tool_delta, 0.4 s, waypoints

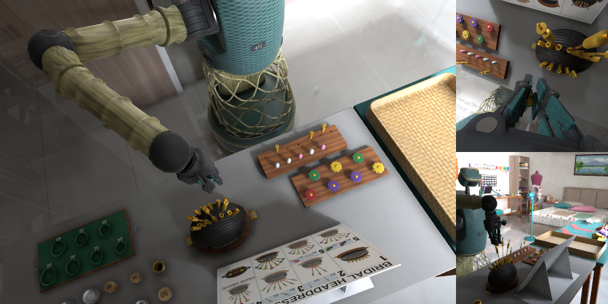R -147 781 295, 22 97 10, -91 24 -33, 11. Base. Camera 1001, -12 90 43, 99 13 0

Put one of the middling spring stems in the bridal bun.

R536631445519502500489
